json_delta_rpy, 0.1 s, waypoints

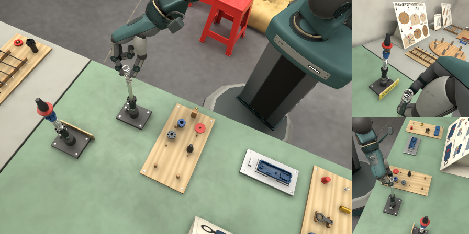R 642 -173 224, 35 29 -89, 63 -78 0, 3, tips 15 35 124, 15 61 125, 7 45 63. Camera 831 161 718, -35 -30 -89, -75 66 7

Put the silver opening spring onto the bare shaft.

{"arm": {"position": {"x": -0.2, "y": -0.3, "z": -17.5}, "rotation": {"roll": -0.2, "pitch": 0.1, "yaw": 0.3}, "grip": 0.00, "thumb": {"thumb_x": 0.9, "thumb_y": 10.3, "thumb_z": -2.8}, "index": {"index_x": 1.9, "index_y": -9.6, "index_z": -2.7}, "middle": {"middle_x": 0.0, "middle_y": 0.1, "middle_z": 0.0}}}
